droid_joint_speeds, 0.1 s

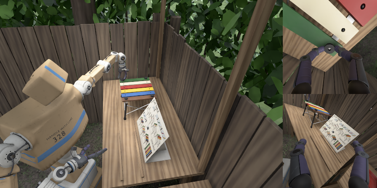R joints 21 39 -38 141 -41 -16 126, 274 2 292, 23 95 -22, 91 -13 39, 126, tips 0 -74 146, 0 74 147. L joints 10 98 -108 17 45 78 -159, 54 827 237, 0 0 -100, -35 -94 0, 24, tips 0 19 146, 0 -21 147. Torso joints 506. Base. Camera 730 -492 1151, -27 75 -60, 94 35 1

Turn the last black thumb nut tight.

[0.01, -0.01, -0.01, 0.00, 0.00, -0.01, 0.00, 0.00, 0.000, 0.000, 0.000, 0.000, 0.000, 0.000, 0.00, -0.01, 0.01, -0.01, -0.02, 0.01, -0.02, 0.93, 0.000, 0.010, 0.006, 0.000, -0.027, 0.011, 0.000, 0.000, 0.000, 0.00]
